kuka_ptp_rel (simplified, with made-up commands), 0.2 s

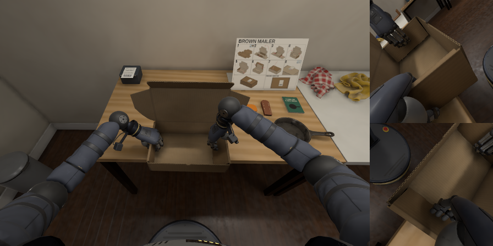R joints 43 30 -56 95 51 -97 -39, 475 -177 865, 0 -59 -81, 1 81 -59, 80, tips 15 0 124, 21 94 125, 4 95 125, -13 94 121, -28 95 107. L joints 28 28 -35 80 74 -76 -74, 492 147 797, 2 -2 -100, 6 100 -2, 3, tips 16 -39 123, 21 -57 124, 5 -57 124, -13 -57 120, -27 -57 109. Torso joints 760. Base. Head 0 52. Camera 125 0 1465, 62 0 -79, 0 -100 0

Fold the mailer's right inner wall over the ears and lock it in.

R: PTP_REL {A1 -0.22, A2 0.27, A3 0.37, A4 -0.07, A5 0.42, A6 0.57, A7 -0.44}
R: GRIP(73.4)
R: SET_thumb({thumb_x 0.3, thumb_y 5.5, thumb_z -0.6})
R: SET_index({index_x 0.0, index_y -3.0, index_z -0.2})
R: SET_middle({middle_x -0.8, middle_y -1.0, middle_z 0.0})
R: SET_ring({ring_x 0.0, ring_y -3.8, ring_z 0.0})
L: PTP_REL {A1 0.02, A2 -0.01, A3 -0.01, A4 -0.05, A5 0.01, A6 0.00, A7 -0.02}
L: GRIP(0.3)
